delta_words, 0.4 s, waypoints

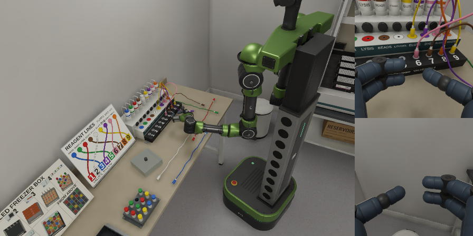R 739 1191 1934, 22 6 97, 97 -8 -21, 22, tips 0 -20 130, 12 19 131, -12 19 131. L -101 1201 1386, -65 32 69, 73 0 69, 22, tips 0 20 130, 12 -19 131, -12 -19 131. Base. Camera 2121, -5 67 74, 100 7 0

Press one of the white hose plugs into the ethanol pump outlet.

R right 0 tipaway 0 open 1t500500500i500500500m500500500 L right 50 down 15 near 32 tipnear 11 ccw 14 tipright 27 open 1t500500500m500500500 B500500500
